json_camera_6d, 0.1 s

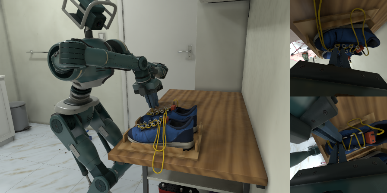R 31 39 1039, 28 86 42, 87 -4 -50, 4. L 48 40 1070, 19 84 -50, 76 -45 -47, 9. Base. Camera 435, -3 -96 -27
{"right": {"position": [0.031, 0.039, 1.039], "rotation": [0.411, -0.506, 0.759, 0.867, -0.042, -0.497], "gripper": 0.004}, "left": {"position": [0.048, 0.040, 1.070], "rotation": [0.618, 0.296, 0.728, 0.764, -0.446, -0.467], "gripper": 0.009}, "base": [0.000, 0.000, 0.000]}

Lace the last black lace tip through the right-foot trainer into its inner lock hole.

{"right": {"position": [0.032, 0.039, 1.038], "rotation": [0.399, -0.506, 0.765, 0.867, -0.063, -0.494], "gripper": 0.000}, "left": {"position": [0.050, 0.040, 1.070], "rotation": [0.610, 0.305, 0.732, 0.773, -0.432, -0.464], "gripper": 0.030}, "base": [0.000, 0.000, 0.000]}
